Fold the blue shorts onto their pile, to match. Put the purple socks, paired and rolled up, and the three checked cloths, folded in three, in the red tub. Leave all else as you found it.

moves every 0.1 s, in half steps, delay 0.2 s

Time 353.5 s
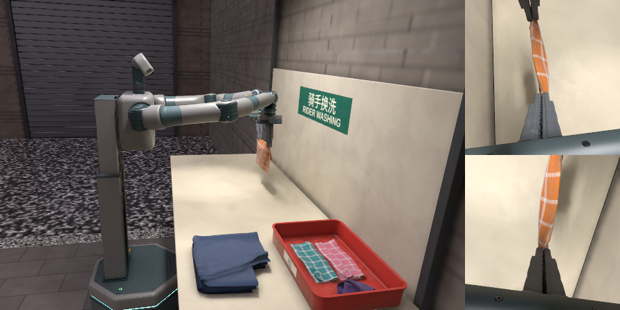C517 R555623682503599485598500521003e494565628 L546623728508592463402500479002e466576789

B500464500
B500459500
B500455500
B500450500
B500445500
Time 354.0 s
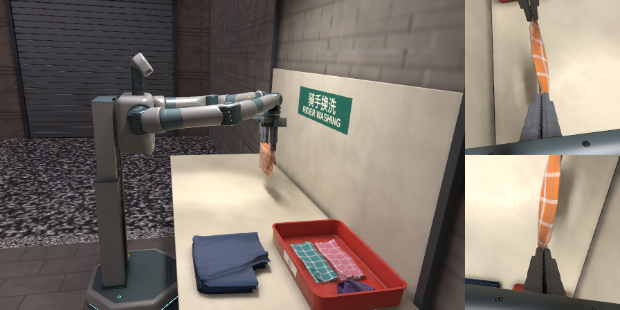C517 R560623659503599486598500521003e498565609 L551623705508593463402500479002e470576770

B501441500
B501437500
B500434500
B500431500
B500429500
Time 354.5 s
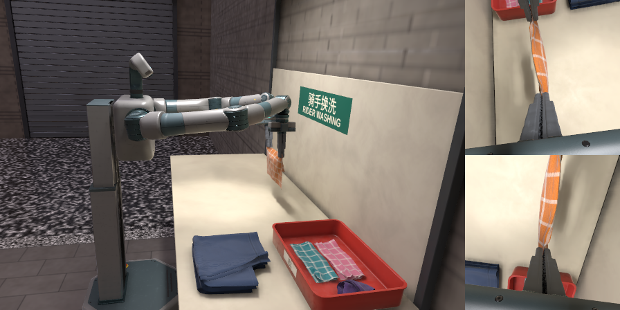C517 R567623627503599486598500521003e505565578 L558623672508593464402500479002e477576739

B501427500
B501425500
B501425500
B500425500
B500425500
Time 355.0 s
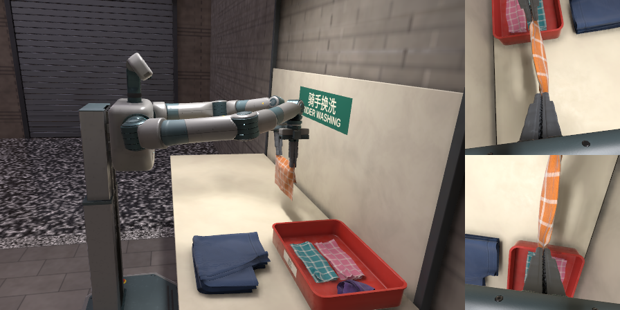C517 R575623592503599486598500521003e514565540 L565623638508593464402500479002e485576701

B500426500
B500428500
B500430500
B501432500
B501435500
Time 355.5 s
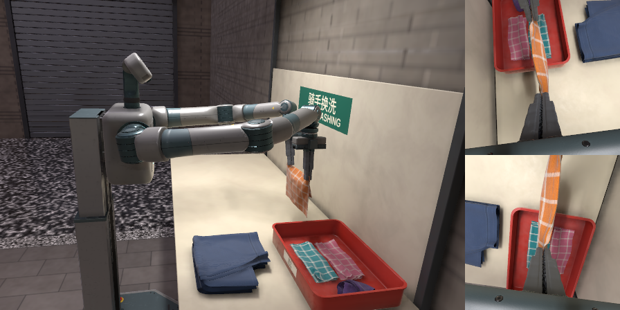C517 R583623554503599486598500521003e522565502 L573623600508593464402500479002e493576663

B500439500
B500443500
B500447500
B500451500
B500457500
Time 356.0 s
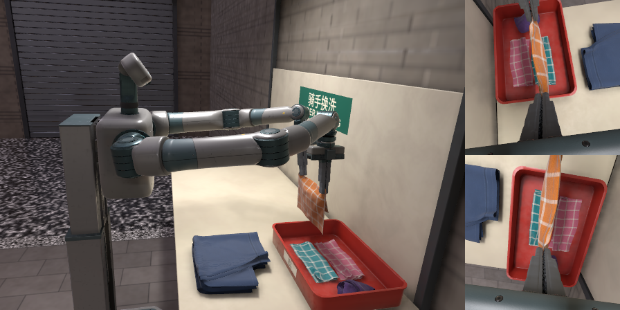C517 R590623521503599486598500521003e529565471 L581623566508593464402500479002e500576632

B501462500
B501468500
B500474500
B500480500
B500486500
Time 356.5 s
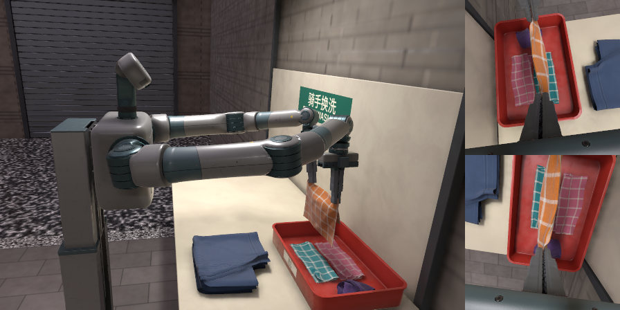C517 R594623504503599486598500521003e533565452 L585623550508593464402500479002e504576614

B500493500
hold
hold
hold
hold
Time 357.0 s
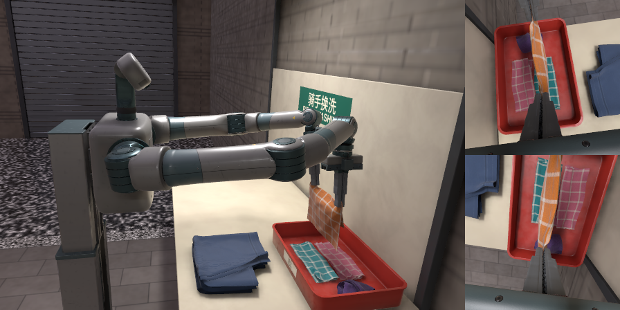C517 R594623501503599486598500521003e533565449 L585623547508593464402500479002e505576610

hold
hold
hold
hold
hold
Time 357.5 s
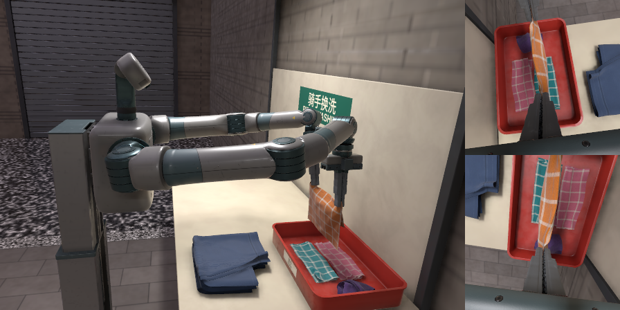C517 R594623501503599486598500521003e533565448 L585623546508593464402500479002e505576610

hold
hold
hold
hold
hold
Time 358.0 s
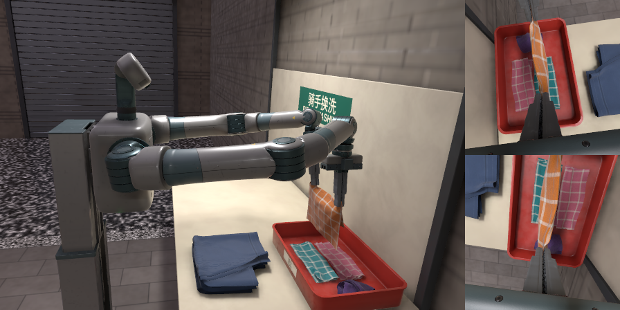C517 R594623501503599486598500521003e533565449 L585623546508593464402500479002e505576610

hold
R486504502500500496500 L486506502500500496500
R476514504502500492500 L474514504502500492500
R462528504504500488500 L460528504502500486500
R454538504506500484500 L450538504502500484500
R452548502506500482500 L448548503504500482500
R454556500506500482500 L450556500504502482500
